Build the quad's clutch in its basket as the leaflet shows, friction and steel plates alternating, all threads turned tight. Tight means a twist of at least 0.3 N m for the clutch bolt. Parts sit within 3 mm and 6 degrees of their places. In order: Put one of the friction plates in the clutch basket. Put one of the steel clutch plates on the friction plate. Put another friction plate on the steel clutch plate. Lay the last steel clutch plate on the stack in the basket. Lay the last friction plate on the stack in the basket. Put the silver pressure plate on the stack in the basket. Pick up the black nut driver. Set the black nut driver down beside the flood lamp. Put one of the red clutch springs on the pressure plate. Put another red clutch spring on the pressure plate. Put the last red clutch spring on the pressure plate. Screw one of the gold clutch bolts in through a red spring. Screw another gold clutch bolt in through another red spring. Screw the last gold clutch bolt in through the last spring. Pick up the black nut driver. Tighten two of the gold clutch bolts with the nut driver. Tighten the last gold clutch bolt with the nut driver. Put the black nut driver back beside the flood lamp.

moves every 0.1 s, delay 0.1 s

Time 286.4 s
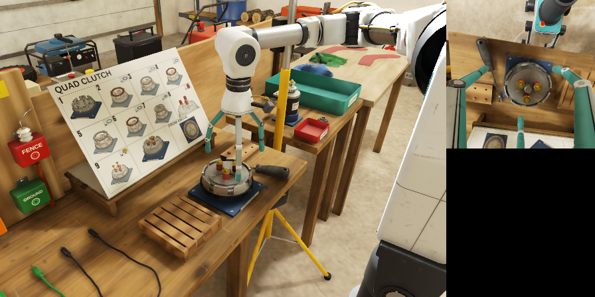C533 R508624428499600500415500447173t500409701i582547700m419547700e589546466

hold
Rt500498499i499500500m500500499
R496493501t500507500i494497500m505497500
R488485504t500512500i490494500m510494500
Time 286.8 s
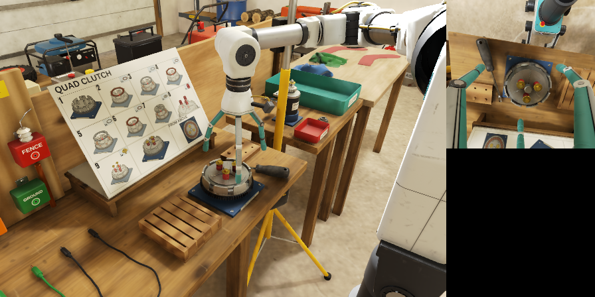C533 R508624428499600500415500447173t500407700i580547700m419547699e589546466

R483479513t500512500i490494500m511494500
R483477522500498500500t500512500i490494500m510494500
R491481531501494502500t500512500i490494500m510494500
R501487536502487504500t500512500i490494500m510494500
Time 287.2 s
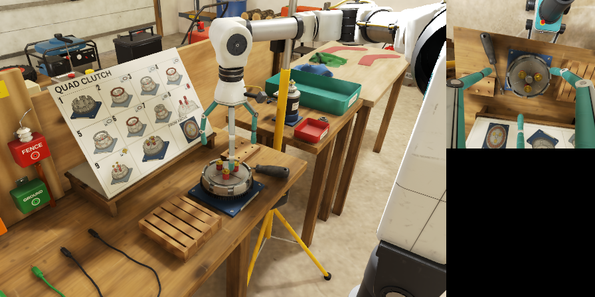C533 R503618434499600500416499445139t500425700i566538700m434538700e587544466

R513495536503478507500t500512500i490494500m510494500
R521501534505469509500t500512500i490494500m510494500
R527505530508462511500t500512500i490494500m510494500
R531508526510456512500t500512500i490494500m510494500
